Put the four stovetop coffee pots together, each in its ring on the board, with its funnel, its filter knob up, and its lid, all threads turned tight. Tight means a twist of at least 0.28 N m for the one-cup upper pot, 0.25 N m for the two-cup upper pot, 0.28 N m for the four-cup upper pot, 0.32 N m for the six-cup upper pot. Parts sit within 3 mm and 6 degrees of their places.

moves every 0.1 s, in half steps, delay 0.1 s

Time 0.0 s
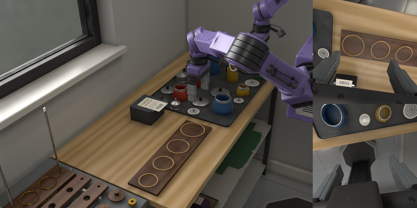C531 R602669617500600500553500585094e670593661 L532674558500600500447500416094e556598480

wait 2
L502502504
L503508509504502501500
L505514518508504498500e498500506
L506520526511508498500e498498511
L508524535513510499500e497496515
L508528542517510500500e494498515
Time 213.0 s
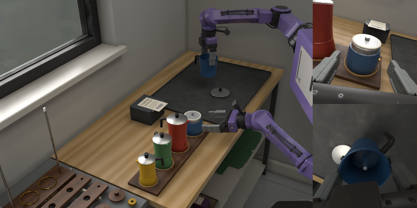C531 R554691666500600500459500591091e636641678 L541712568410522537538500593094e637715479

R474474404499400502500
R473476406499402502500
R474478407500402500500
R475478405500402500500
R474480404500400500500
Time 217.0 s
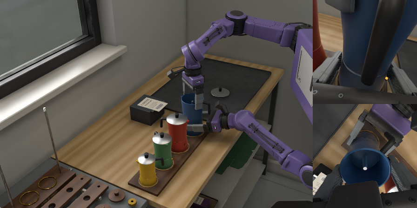C531 R528693574500600500519500402091e579633640 L526716575410522537538500593088e625713487

R501502498500628500500e500468490
R501502498500628500500
R501502498500628500500e502468489
R501502498500628500500
R501502498500628500500e504466488
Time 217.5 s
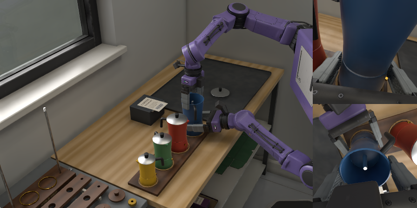C531 R528693574499600500425500434091e580624638 L526716575410522537538500593088e625714487

R499502497500628500500
R499502497500628500500
R498502499498628499500e504464481
R498502499500628500500
R498502499500628500500e505466479
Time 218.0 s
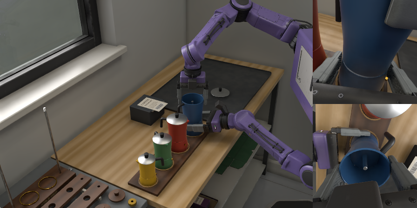C531 R528693574500600500405500532091e581615634 L526716575410522537538500593088e625713487

R498502499500628500500
R498502499500628500500e508464474
R498502499500628500500
R498502499500630500500e510462468
R500502500500630500500
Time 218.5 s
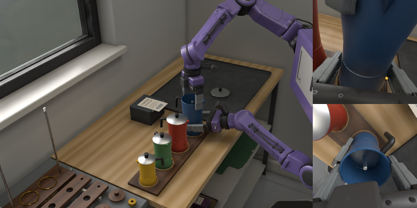C531 R528693574500600500469500595091e583608629 L526716575410522537538500593088e625714487

R500502500500628500500e511464464
R500502500500628500500
R500502500500628500500
R500502500500628500500e513466453
R500502500500628500500
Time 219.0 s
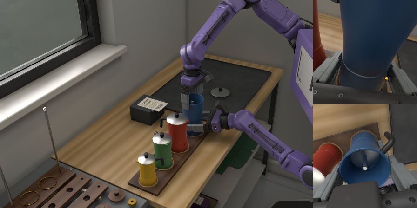C531 R528693574501600500575500567091e586597618 L526716575410522537538500593088e625714487

R500502500502628501500e515472450
R500502500502628501500
R500502500502626501500
R500502500500620500500e520478429
R500502500502582501500
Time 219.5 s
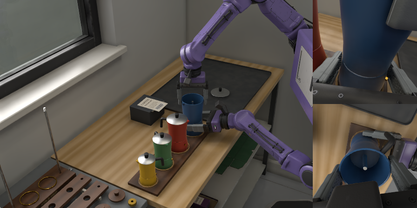C531 R528693574500600499596500471091e590591605 L526716575410522537538500593088e625714487

R500502500502538501510
hold
R499500502
R500486500e508492488
R501470498e517484483
